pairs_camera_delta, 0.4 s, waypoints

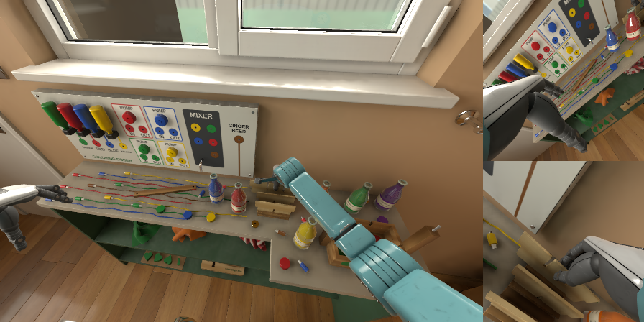R 135 100 719, -1 72 69, 16 -68 71, 2, tips 15 39 125, 21 56 125, 4 56 126. L -463 139 431, 0 73 69, -14 68 -72, 96, tips 15 12 123, 21 -106 124, 4 -106 125. Base. Camera 640, 0 -72 -69

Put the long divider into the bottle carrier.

R: position x=+0 y=-60 z=-58 grip=-1 thumb thumb_x=+1 thumb_y=+6 thumb_z=-2 index index_x=+0 index_y=-3 index_z=-1 middle middle_x=+0 middle_y=-2 middle_z=-1 | L: position x=+0 y=+0 z=+0 | base forward=+0 left=+0 turn_left=+0.0
